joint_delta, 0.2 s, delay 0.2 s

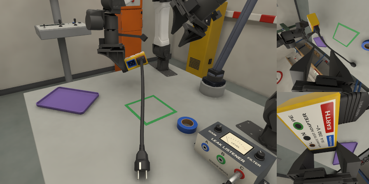R joints 10 5 107 63 79 35, 326 -197 946, 7 20 -98, 40 89 21, 64. L joints 61 -17 102 53 99 70, 210 -2 1096, 46 -51 -73, -5 80 -59, 50. Camera 578 476 1232, -38 -78 -50, -91 42 2

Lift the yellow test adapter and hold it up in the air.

R495485553510375506490 L675568511397638815500
